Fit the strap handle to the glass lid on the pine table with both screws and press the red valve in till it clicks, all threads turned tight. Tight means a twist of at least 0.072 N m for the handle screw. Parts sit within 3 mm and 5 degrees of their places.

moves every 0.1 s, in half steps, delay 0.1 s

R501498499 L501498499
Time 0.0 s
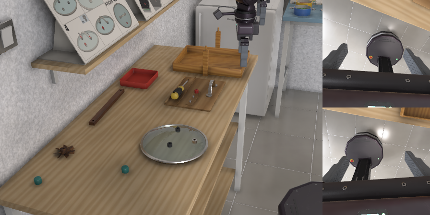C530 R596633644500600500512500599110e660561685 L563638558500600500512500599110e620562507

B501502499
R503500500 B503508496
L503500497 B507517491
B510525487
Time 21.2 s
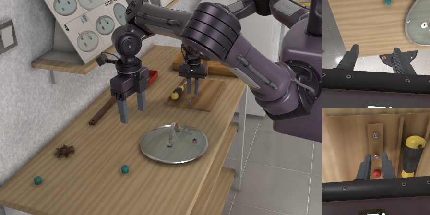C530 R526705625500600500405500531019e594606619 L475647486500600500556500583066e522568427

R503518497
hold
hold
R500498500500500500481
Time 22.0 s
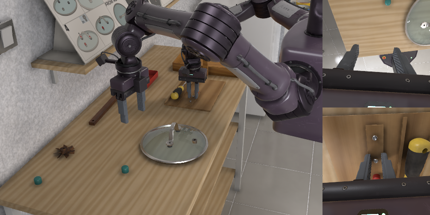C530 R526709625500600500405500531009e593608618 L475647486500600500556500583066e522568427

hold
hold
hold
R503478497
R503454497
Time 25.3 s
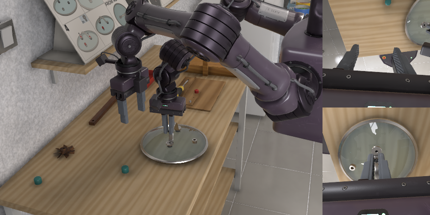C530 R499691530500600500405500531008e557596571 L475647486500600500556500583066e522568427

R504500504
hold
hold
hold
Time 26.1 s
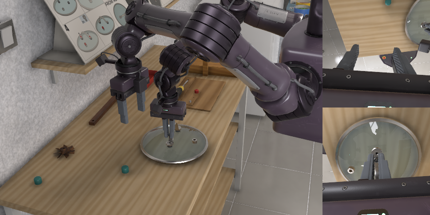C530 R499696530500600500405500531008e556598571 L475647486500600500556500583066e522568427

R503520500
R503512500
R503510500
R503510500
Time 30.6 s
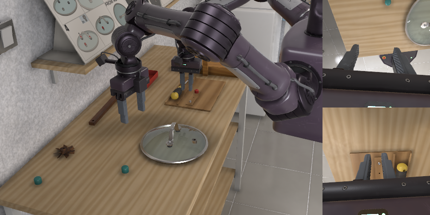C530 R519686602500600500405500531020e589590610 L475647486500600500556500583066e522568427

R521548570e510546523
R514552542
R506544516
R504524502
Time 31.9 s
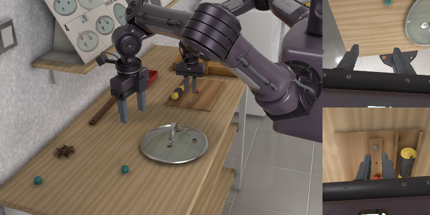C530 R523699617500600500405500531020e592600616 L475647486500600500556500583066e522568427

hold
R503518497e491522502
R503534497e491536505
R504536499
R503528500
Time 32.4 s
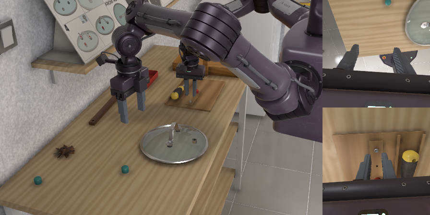C530 R523704617500600500405500532020e592605617 L475647486500600500556500583066e522568427

R501522499
R501518499
R501510499
hold
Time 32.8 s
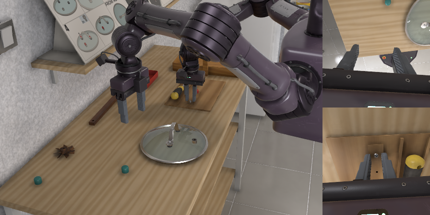C530 R523708617500600500405500531020e591607617 L475647486500600500556500583066e522568427

hold
R503498500500500500480
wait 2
R501498499
hold
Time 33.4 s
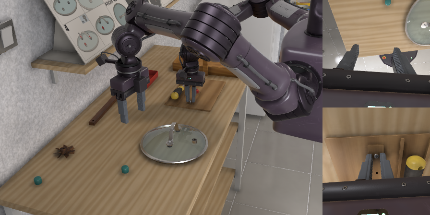C530 R523709617500600500405500531009e591607617 L475647486500600500556500583066e522568427

hold
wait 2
R501478499
R501454499
R502432493
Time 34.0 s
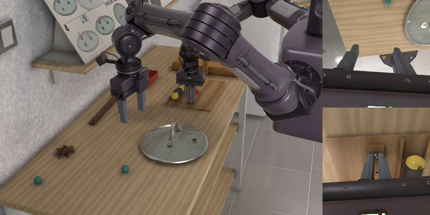C530 R523707617500600500405500531008e591606617 L475647486500600500556500583066e522568427

R501422483
R491434454
R482458421e473478479
R477482404e460486474
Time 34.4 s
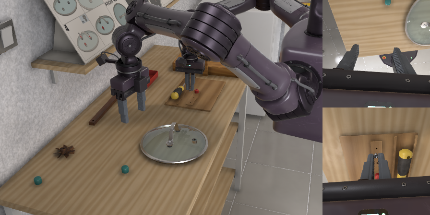C530 R521691610500600500405500532008e591598615 L475647486500600500556500583066e522568427

R476494400
R478500398
R478500401
R478500401
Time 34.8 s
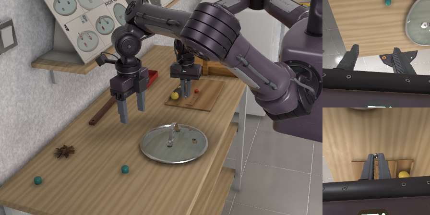C530 R515690587500600500405500531008e582598609 L475647486500600500556500583066e522568427

R478500401e450490451
R478500401e449482441
R479500406e452494444
R484500426
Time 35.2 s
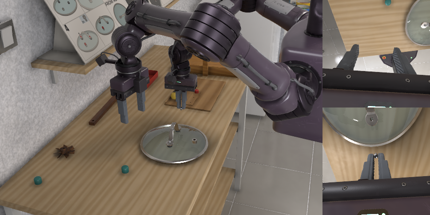C530 R510690566500600500405500531008e571596597 L475647486500600500556500583066e522568427

R490500450
R497500476
R502500493
R503498500
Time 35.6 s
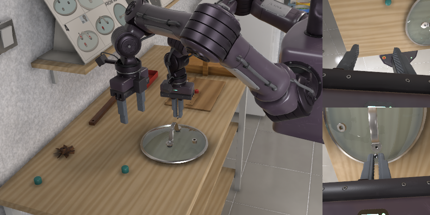C530 R508691556500600500405500531008e568597593 L475647486500600500556500583066e522568427

hold
hold
hold
R503498503
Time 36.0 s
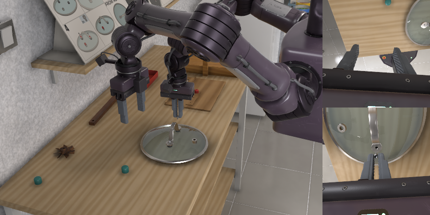C530 R508691556500600500405500531008e568597593 L475647486500600500556500583066e522568427

hold
hold
hold
R504518502
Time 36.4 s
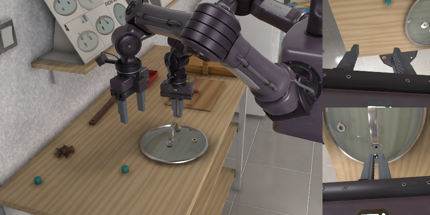C530 R508691556500600500405500531008e568597593 L475647486500600500556500583066e522568427

R503538503
R501540501
R501530501
R503520500
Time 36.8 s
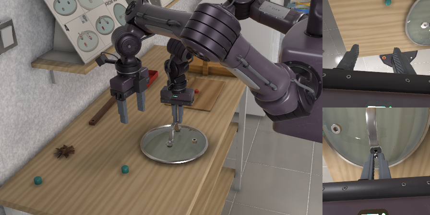C530 R507698556500600500405500532008e566601594 L475647486500600500556500583066e522568427

R503514500
R503510500
R503510500
hold
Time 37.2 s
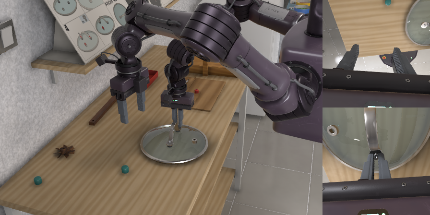C530 R507701556500600500405500531008e566603593 L475647486500600500556500583066e522568427

hold
R504502502500500500512
hold
hold
hold
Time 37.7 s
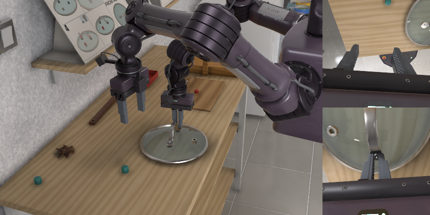C530 R508702556500600500405500531018e566603594 L475647486500600500556500583066e522568427

R503494500
R503476500
R503458503500500500528
R505448520e514468506
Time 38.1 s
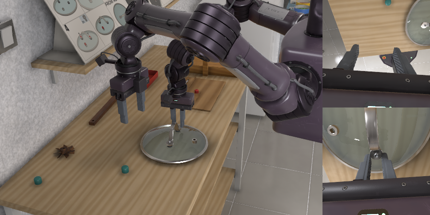C530 R507700556500600500405500531020e566602594 L475647486500600500556500583066e522568427

R506448546e522468515
R508468574e530480527
R509490592500502500500
R510498600
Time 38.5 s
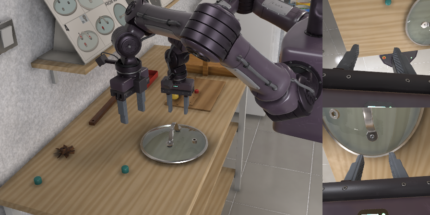C530 R508690566500600500405500531048e571596598 L475647486500600500556500583066e522568427

R510500600
R510500600500502500500
R510500600
R510500600e516500515
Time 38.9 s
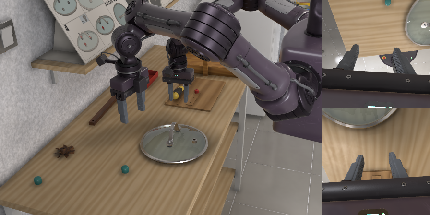C530 R510690588500600500405500533048e579596605 L475647486500600500556500583066e522568427

R510500600501502501500e512500510
R508500598
R508500598
R510500600500502500500
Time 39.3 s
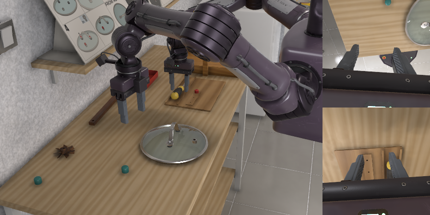C530 R511691613500600500406500534048e583597609 L475647486500600500556500583066e522568427

R511500598
R510500597
R509500590
R508500571503502500500
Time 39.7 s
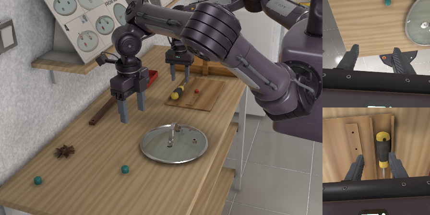C530 R513691632500600499406500534048e582600609 L475647486500600500556500583066e522568427

R505498550
R504498526
hold
hold
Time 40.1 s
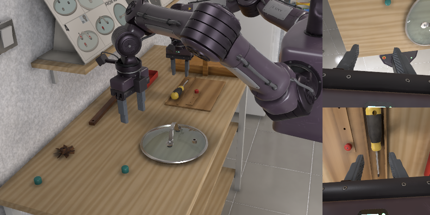C530 R513691644500600500406500535048e579603608 L475647486500600500556500583066e522568427

hold
hold
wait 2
R504500496
hold
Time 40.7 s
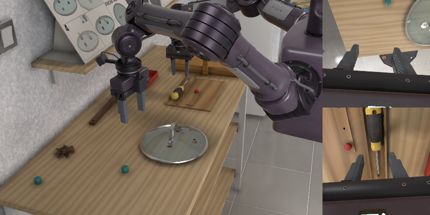C530 R513691644500600501406500535048e579603608 L475647486500600500556500583066e522568427

hold
hold
R503524497499500501496e490526498
R502548496e486548499
R503564497500502500500e485552498
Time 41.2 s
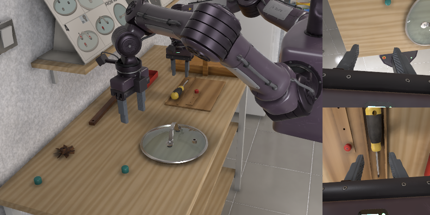C530 R513693644500600500406500535048e579605608 L475647486500600500556500583066e522569427

R501564499e483552496
R503550497e486548491
R503532497
R503514497
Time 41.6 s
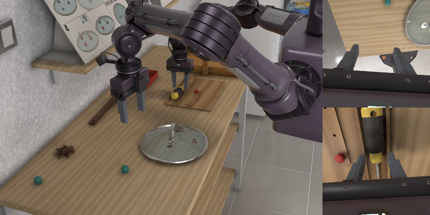C530 R513707644500600500407500536044e577616608 L475647486500600500556500583066e522568427

R506504497
hold
R504498499500500500460
R503498497500500500460
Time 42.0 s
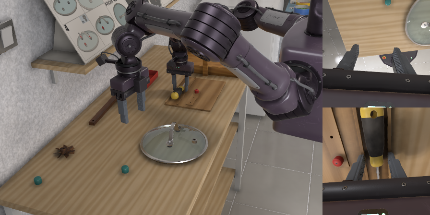C530 R513709644500600500407500536044e577616608 L475647486500600500556500583066e522568427

R503498497500500500460
hold
hold
R504498499500500500467
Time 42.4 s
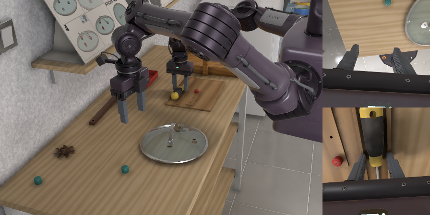C530 R513709644500600500407500536027e577616608 L475647486500600500556500583066e522568427

hold
hold
hold
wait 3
R504476496
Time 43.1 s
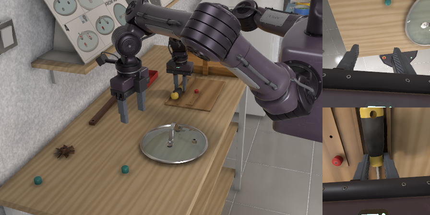C530 R513709644500600500407500536026e576616608 L475647486500600500556500583066e522568427

R504450496
R504424499
R504406496
R505398487496500501500
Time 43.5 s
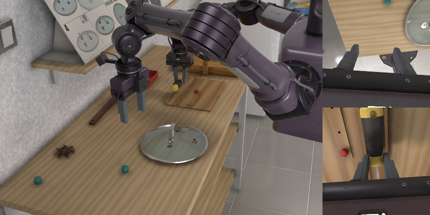C530 R513694644500600500407500536026e579608609 L475647486500600500556500583066e522568427

R503402473490502504500
R501420453481502509500e522456504
R499440433472504514500e539464516
R499460425468504516500e544480522
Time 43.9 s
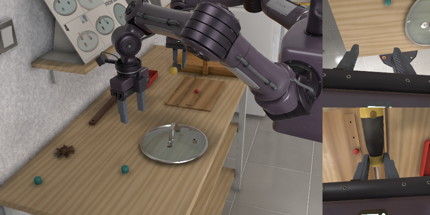C530 R512676634493599487407498538026e586598611 L475647486500600500556500583066e522568427

R498474421467504517500e546496526
R497482419467504517500
R495488420467504517500 L503498503
R495492420467504517500 L512494522
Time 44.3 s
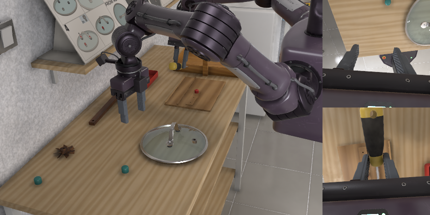C530 R511671617480591464409496541026e598599618 L475647487500600500556500583066e522568427

R495494420465506518500 L525490545
R495494423465506518500 L535486568e496484547
R496494425465504518500 L541482584e497480559
R496494425468504518500 L547480590e496484564
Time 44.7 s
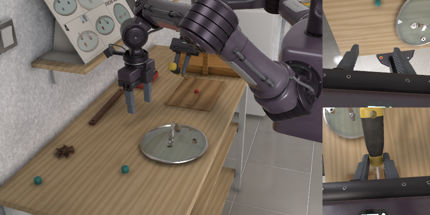C530 R510670600468576444411496545026e608609624 L482644501500600500556500583066e522565436

R495494423468506518500 L546482588e497488568
R495492423465506518500 L544482590e500490571
R495490423465504518500 L544480590e502490574
R495490423467504517500 L544480587e505492577
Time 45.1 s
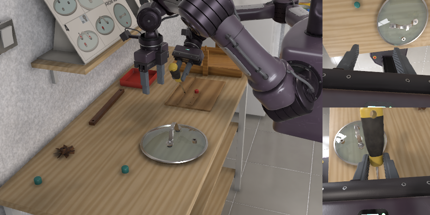C530 R508668584457555429413496550026e617620626 L491640521500600500556500583066e522562451

R495492423467504517500 L544482587e509496578
R496492425465506518500 L543482588e515498581
R496490425467506520500 L543482588e520500584
R496490428468506518500 L544488587e523506585
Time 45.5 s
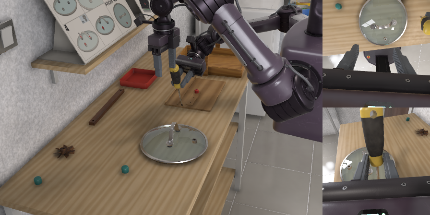C530 R508667570449533420415497553026e621627626 L499637539500600500556500583066e525561464

R498490429468504516500 L540496580e523510579
R499492439472504514500 L529514555
R498492453478504512500 L514526528
R498496472487502506500 L505520506
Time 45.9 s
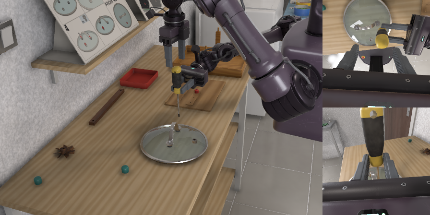C530 R507665555444507417417500556026e622639624 L507639555500600499556501583066e528564480

hold
hold
L501498499
hold
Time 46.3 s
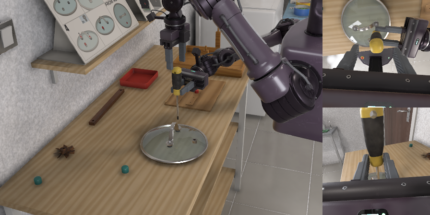C530 R507665554444505417417500556026e622640624 L507640555500600500556500583066e528564480

hold
hold
R497498494 L500500494
R497498494 L500500494
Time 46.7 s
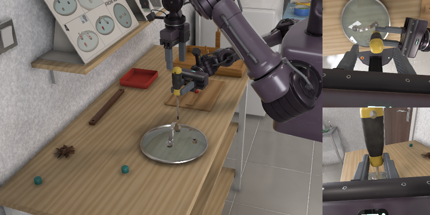C530 R507665554444505417417500556026e622640624 L507640555500600500556500583066e528564480

L500498494
hold
hold
hold
L502520496
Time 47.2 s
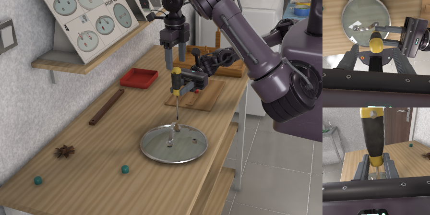C530 R506665554444505417417500556026e622640624 L507640555500600500556500583066e528564480

L502542496
R500498497 L500550497
L501546499
R502496496 L503538497
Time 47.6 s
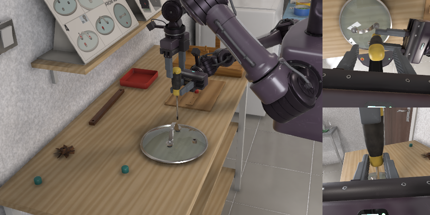C530 R506665554444505417417500556026e622640624 L507649555500600500556500583066e524567480

L503526497
L502512496
hold
hold
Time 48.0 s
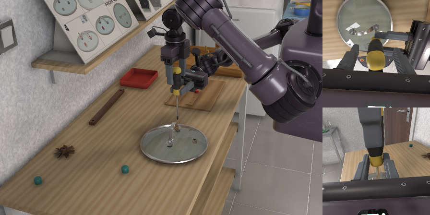C530 R506665554444505417417500556026e622640624 L507654555500600500556500583066e521570480

L500498497500500500460
L500498497500500500460
L502500496500500500460
L502500496500500500460
L503498497501500501460
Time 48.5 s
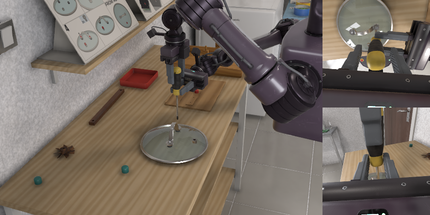C530 R506665554444505417417500556026e622640624 L507654555500600500556500583048e521570480

L503498497501500501467
hold
hold
hold
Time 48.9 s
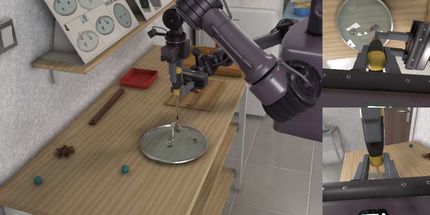C530 R506664554444505417417500556026e622640624 L507654555499600500556500583028e521570480

hold
R500500497501500499520
hold
R500498497500500500500
L500498497
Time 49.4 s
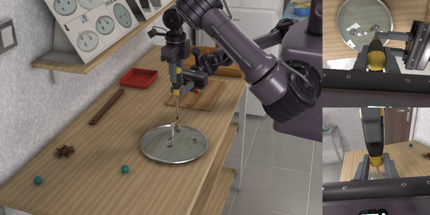C530 R506665554444506417417500556026e622639624 L507654555499600500556500583028e521570480

L500498497
hold
R510500508
R523500528
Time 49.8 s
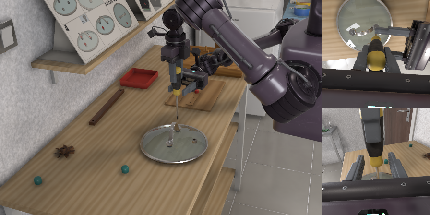C530 R506665554444506417417500556046e622639624 L507654555500600500556500583028e521570480

R537498550
R549498566
R548498564
R537498550
